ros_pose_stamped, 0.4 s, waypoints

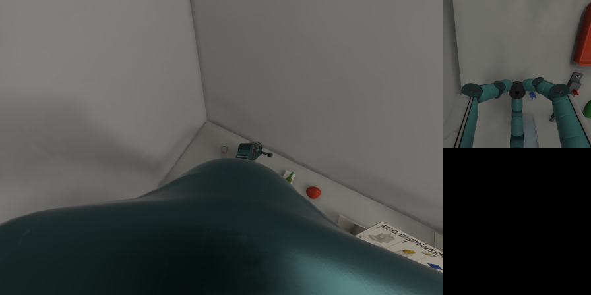R 455 -109 84, 4 -2 -100, -76 65 -4, 20, tips 0 -18 151, 16 9 151, -16 9 151. Base. Camera 90 10 962, 42 6 -91, 15 -99 0
pose: {position: {x: 0.4553, y: -0.1094, z: 0.0841}, orientation: {x: -0.421, y: 0.907, z: -0.016, w: 0.013}}
gripper: {position: 0.0198}
thumb: {thumb_x: 0.0000, thumb_y: -0.0182, thumb_z: 0.1513}
index: {index_x: 0.0158, index_y: 0.0091, index_z: 0.1515}
middle: {middle_x: -0.0158, middle_y: 0.0091, middle_z: 0.1511}
base: {forward: 0.0000, left: 0.0000, turn_left: 0.000}

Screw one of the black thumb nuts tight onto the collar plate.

pose: {position: {x: 0.3630, y: -0.2265, z: 0.1449}, orientation: {x: -0.268, y: 0.960, z: -0.075, w: 0.042}}
gripper: {position: 0.0053}
thumb: {thumb_x: 0.0000, thumb_y: 0.0008, thumb_z: 0.1415}
index: {index_x: -0.0082, index_y: -0.0047, index_z: 0.1361}
middle: {middle_x: 0.0081, middle_y: -0.0049, middle_z: 0.1360}
base: {forward: 0.0001, left: 0.0000, turn_left: 0.000}
